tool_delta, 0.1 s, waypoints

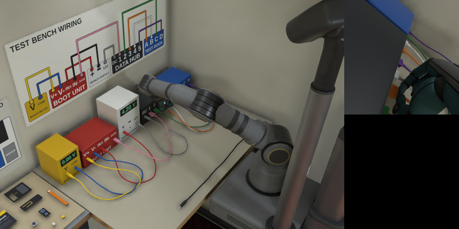R -11 959 1291, -4 100 9, 75 -3 66, 0, tips 11 35 91, 16 45 93, 5 38 53. Base. Camera 995, 1 61 80, 100 -2 0

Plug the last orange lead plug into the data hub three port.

R504497500500501504500t504511493i502489492m500499503 B500500500
